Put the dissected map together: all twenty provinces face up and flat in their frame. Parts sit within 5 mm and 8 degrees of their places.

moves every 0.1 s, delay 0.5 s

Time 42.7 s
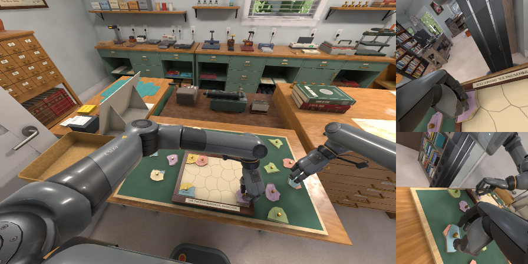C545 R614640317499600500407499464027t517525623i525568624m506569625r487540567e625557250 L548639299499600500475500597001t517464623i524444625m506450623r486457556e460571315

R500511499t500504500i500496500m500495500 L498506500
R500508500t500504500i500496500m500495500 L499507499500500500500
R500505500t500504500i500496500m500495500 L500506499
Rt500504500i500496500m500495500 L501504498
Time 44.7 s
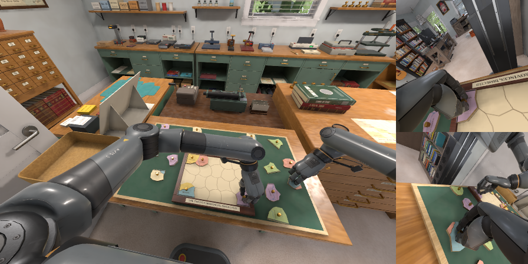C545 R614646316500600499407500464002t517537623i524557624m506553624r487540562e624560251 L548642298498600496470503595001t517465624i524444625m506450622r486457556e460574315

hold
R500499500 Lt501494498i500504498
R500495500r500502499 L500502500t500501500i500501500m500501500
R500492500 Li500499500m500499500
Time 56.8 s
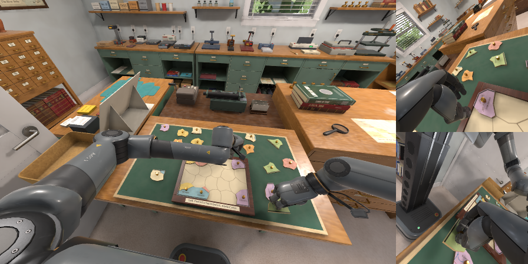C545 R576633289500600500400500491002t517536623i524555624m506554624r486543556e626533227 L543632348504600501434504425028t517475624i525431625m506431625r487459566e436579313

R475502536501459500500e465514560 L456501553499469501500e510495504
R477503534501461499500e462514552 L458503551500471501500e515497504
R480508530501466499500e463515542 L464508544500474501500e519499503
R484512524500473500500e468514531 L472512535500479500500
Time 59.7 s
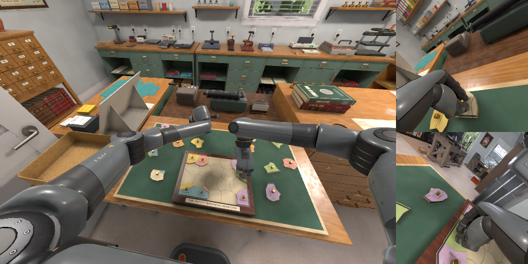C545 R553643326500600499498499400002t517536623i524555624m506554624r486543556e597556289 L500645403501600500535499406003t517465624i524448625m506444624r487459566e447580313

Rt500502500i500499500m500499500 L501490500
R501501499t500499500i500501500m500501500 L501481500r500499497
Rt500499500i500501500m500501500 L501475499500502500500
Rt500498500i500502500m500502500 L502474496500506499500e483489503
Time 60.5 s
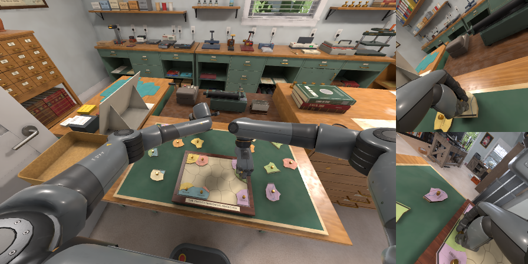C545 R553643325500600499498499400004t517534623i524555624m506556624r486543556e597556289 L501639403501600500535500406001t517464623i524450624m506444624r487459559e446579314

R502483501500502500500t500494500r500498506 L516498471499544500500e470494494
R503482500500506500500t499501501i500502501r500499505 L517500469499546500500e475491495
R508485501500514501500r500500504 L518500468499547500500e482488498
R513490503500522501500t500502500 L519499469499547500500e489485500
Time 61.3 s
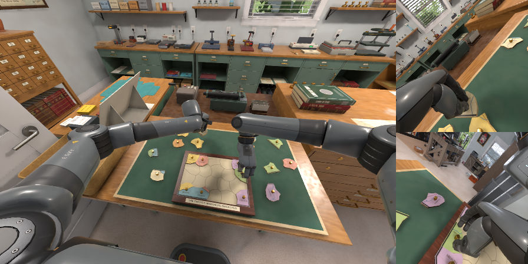C545 R555637326500600499492499400029t517523624i525568625m506569624r487540565e599553288 L510631385500600499449500414001t517464623i524450624m506444624r486458556e425573312

R525499505500543500500 L519500468499547499500
R525500505500543500500 L519499468499548499500
R525500505501543500500 L519499467499548500500
R525500505501543500500e517487468 L520499467499547500500
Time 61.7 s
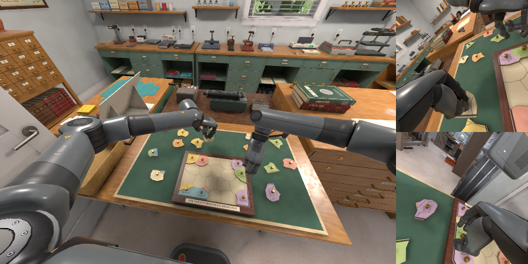C545 R562634327499600500447499415027t517525623i525568625m506569624r487540566e607550281 L517631371500600499406500466001t517464623i524450624m506444624r486458556e422567313

R525499505500543500500 L519502468499546501500
R524499505500543501500 L518504470499544501500
R524501504500543500500 L515508473499538501500
R524504504500541500500 L512512478499531501500
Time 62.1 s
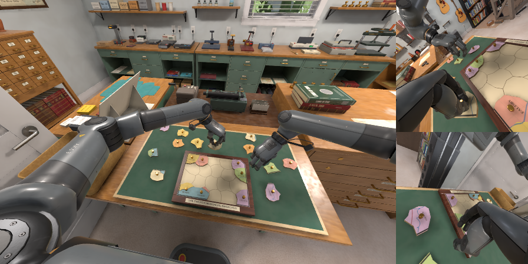C545 R573634329500600500406500465027t517525623i525568625m506569624r487540566e617547269 L525630358500600500406500535001t517464623i524450624m506444624r486458556e432569316

R520507504501536500500e503488484 L507515485499521500500
R515509504501529500500e501491491 L504514492500513500500
R509510503501520500500 L501511497
R506511501500512500500 L501506499
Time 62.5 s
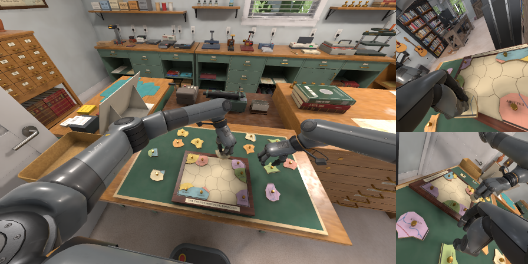C545 R584634332500600500404500528027t517525623i525568625m506569624r487540566e623542255 L532632345500600500447500585001t517464623i524450624m506444624r486458556e450570317

R503508501500505500500
R501505501 L500500500
L499500500500500500500
hold
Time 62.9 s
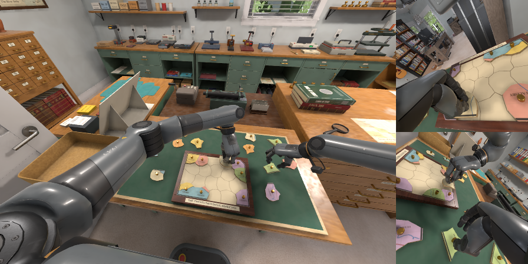C545 R592637333500600500429500570027t517525623i525568625m506569624r487540566e625538247 L535638340499600499473500596001t517464623i524449624m506444624r486458556e462572315

hold
hold
R500504499t500502500i500496499m500498500 L500502501499501500500
R500509499t500504500i499494499m500496500 L499505501497502501500
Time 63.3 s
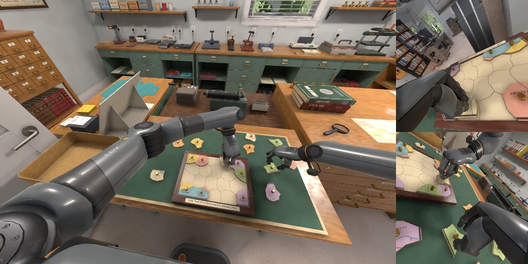C545 R593640333500600500434500575027t517525623i525568625m506569624r487540566e625538247 L535639339499600499473500596001t517464623i524449624m506444624r486458556e463572314

R500512500500501499500t500504500m500496500 L500506500
R500512501t500504500i500496500m500495500 L501505500
R500508500500500500500t500503500i500497500m500495500 L502504501i500503499m500508496
R500504499t500503500i500497500m500495500 L503503502
R500501500t500504500i500496500m500495500 L504501502
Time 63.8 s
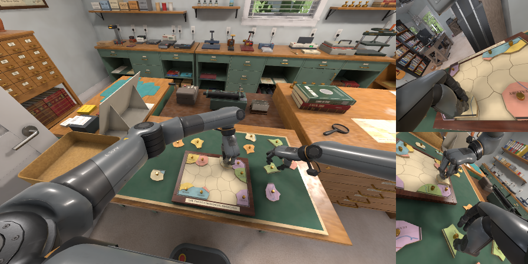C545 R593641333501600500434500575026t517525623i525567625m506568624r487540566e625539248 L535639340499600499473501596001t517464623i524449624m506444624r486458556e464572314

Rt500504500m500495500 L504501501
Rt500504500i500496500m500495500
Rt500504500i500496500m500495500 L500502501
Rt500502500i500496500m500495500
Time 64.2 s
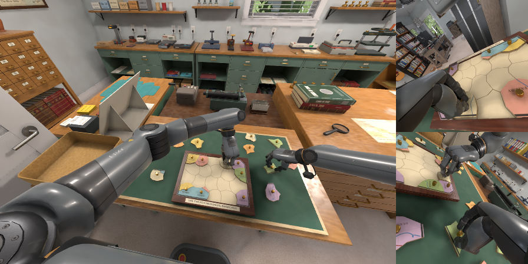C545 R593646333501600500434501575016t517530623i525561624m506562624r487540566e624540250 L535641340498600497475503597001t517464623i524449624m506444624r486458556e468573313

Rt500501500i500501500m500499500
Rt500506498i500499499m500498498r500500499
Rt501511496i500497498m500497497r500500497
Rt501512496i500495498m500495497
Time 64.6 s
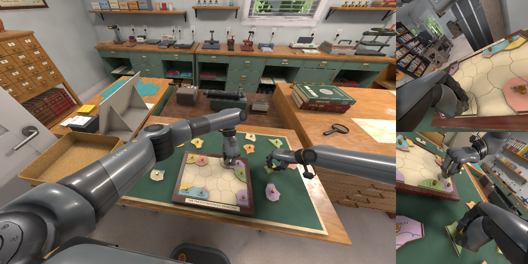C545 R593646334501600500434500575007t517534623i524557624m506556625r487540566e624541250 L537642340498600497475503597001t517464623i524449624m506444624r486458556e470573312

Rr500500497
R500500500i500494498m500495498r500500497 Lt500493498i500503499m500506498
R500497500r500500497 Lt500498499i500501499m500502499
R500493500r500500497 L499501500t500501500i500499500m500499500
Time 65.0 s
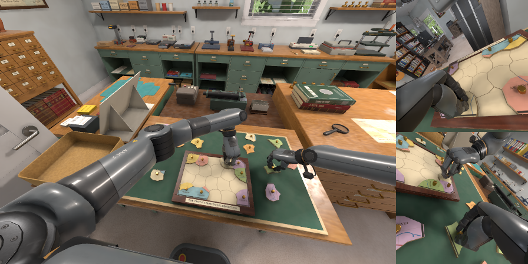C545 R593646334501600500434500575005t517534624i524556624m506555625r487540566e625541250 L537642341498600497475503597001t517464623i524449624m506444624r486458556e471573312

R500491501 Lt500501500i500499500m500499500
R500490501r500501497 Lt500502500i500498500m500498500
R499487500500499500500 Lt500503500i500497500m500498500
R498485500500498500500 L500500500t500507500i501491500m500495499r500501502
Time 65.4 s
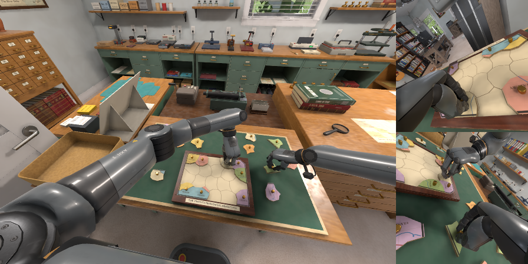C545 R593646333501600500434500575002t517537623i524556624m506554624r487540562e625541250 L537642341498600497475503597001t517464623i524449624m506444624r486458556e471573312

R497483501500496500500r500501499 L500494500t500514500i501487499m500488499r500501505
R495483501500494500500 L500487501t500514500i501485500m500491500r500501505e495492504
R489484501500488500500 L497482500500498500500t500506501i501491501r500501506e485492506
R482487502500480500500 L491480499500494500500t500499500r500501505e473493509
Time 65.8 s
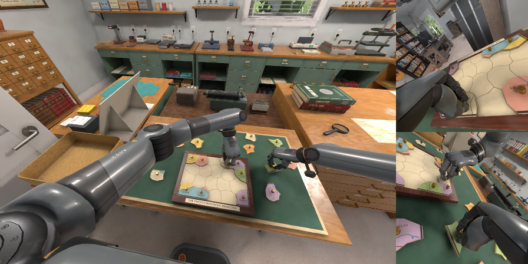C545 R593642333501600500434500575002t517537623i524556624m506554624r487541559e625539248 L536642340498600497475503597004t517465623i524448624m506442625r486458556e470573312

R474491503500470500500 L480483497500488499500t500496500r500501504
R467495504499462500500e491510532 L468488496500482499500
R461498506500457500500 L454494493500475499500r500500501
R459499507500454500500 L445497491500470500500r500500501
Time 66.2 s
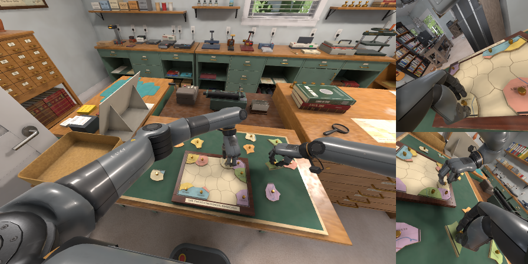C545 R592636334501600501430500572002t517537623i524556624m506554624r487542557e625537246 L536639341498600497475502597027t517477623i525435624m506432624r487459561e469571313

R459500505500453500500 L440498489500467500500e412495479
R461499505500454500500 L440499487500466500500e416488469
R462500504500454500500 L439500487500466500500e422483460
R461500505500453500500 L438500487500466500500e430478453
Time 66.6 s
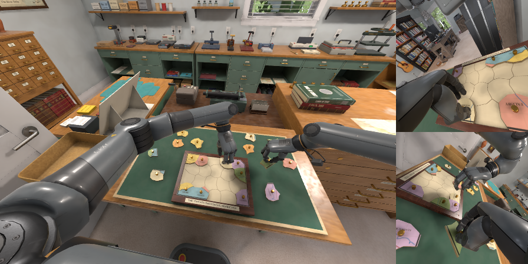C545 R582632335500600501407500538002t517537623i524556624m506554624r487542557e623540254 L528633340499600498459502591028t517476623i526431625m506431624r487460566e450570317

R461500505500454499500e455510541 L438499488500466500500e439471448
R460500505500454499500e451508537 L438500488500465500500e449463445
R460500505500454500500e447507533 L439501489500466500500
R461500505500454500500e445506528 L442503489500468501500
